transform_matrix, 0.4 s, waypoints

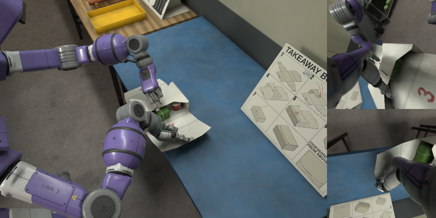R 611 -221 79, 81 -51 -27, -2 45 -89, 0, tips 20 33 124, 18 47 124, 6 45 62, -10 43 56. L 613 2 73, 35 -18 -92, 45 89 0, 72, tips 15 12 123, 15 -106 123, 7 -43 74, -10 -40 66. Base. Camera 353 -712 867, 24 62 -75, 90 -44 -7
right matrix: -0.581 -0.015 0.813 0.611 -0.730 0.452 -0.513 -0.221 -0.360 -0.892 -0.274 0.079; gripper: 0.000; thumb: 0.020 0.033 0.124; index: 0.018 0.047 0.124; middle: 0.006 0.045 0.062; ring: -0.010 0.043 0.056
left matrix: -0.820 0.454 0.347 0.613 0.418 0.891 -0.177 0.002 -0.390 0.000 -0.921 0.073; gripper: 0.072; thumb: 0.015 0.012 0.123; index: 0.015 -0.106 0.123; middle: 0.007 -0.043 0.074; ring: -0.010 -0.040 0.066
base: 0.000 0.000 0.000

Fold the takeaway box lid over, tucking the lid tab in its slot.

right matrix: -0.583 -0.017 0.812 0.600 -0.729 0.453 -0.513 -0.216 -0.359 -0.891 -0.277 0.088; gripper: 0.004; thumb: 0.018 0.028 0.124; index: 0.016 0.057 0.124; middle: 0.007 0.044 0.065; ring: -0.010 0.042 0.058
left matrix: -0.777 0.427 0.463 0.591 0.397 0.903 -0.166 0.041 -0.488 0.055 -0.871 0.108; gripper: 0.055; thumb: 0.015 -0.001 0.124; index: 0.015 -0.095 0.125
